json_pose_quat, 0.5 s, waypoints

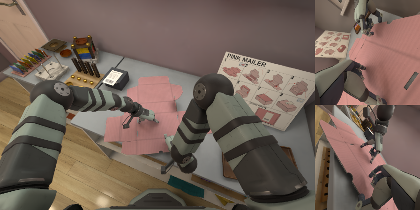R 373 -53 17, 16 5 -99, 94 30 17, 32, tips 11 9 92, 13 69 91, 5 37 62, -9 34 55. L 510 47 10, 12 2 -99, -1 100 2, 61, tips 13 11 102, 11 -90 103, 5 -36 62, -8 -34 55. Base. Head 0 54. Camera 120 -1 711, 58 0 -81, 0 -100 0
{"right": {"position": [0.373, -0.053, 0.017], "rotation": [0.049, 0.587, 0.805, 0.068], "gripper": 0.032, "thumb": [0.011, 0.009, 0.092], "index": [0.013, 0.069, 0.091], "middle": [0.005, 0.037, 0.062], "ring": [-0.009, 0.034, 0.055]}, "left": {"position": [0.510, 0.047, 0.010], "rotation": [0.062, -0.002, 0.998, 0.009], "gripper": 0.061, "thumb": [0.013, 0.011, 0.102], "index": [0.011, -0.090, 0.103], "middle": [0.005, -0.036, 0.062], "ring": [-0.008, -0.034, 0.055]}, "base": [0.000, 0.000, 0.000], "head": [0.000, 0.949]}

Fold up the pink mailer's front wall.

{"right": {"position": [0.434, -0.048, 0.067], "rotation": [0.054, 0.586, 0.805, 0.077], "gripper": 0.027, "thumb": [0.012, 0.012, 0.090], "index": [0.013, 0.069, 0.092], "ring": [-0.009, 0.034, 0.056]}, "left": {"position": [0.502, 0.050, -0.011], "rotation": [0.049, -0.002, 0.999, 0.014], "gripper": 0.046, "thumb": [0.024, 0.006, 0.103], "index": [0.019, -0.089, 0.103], "middle": [0.005, -0.036, 0.063]}, "base": [0.000, 0.000, 0.001]}
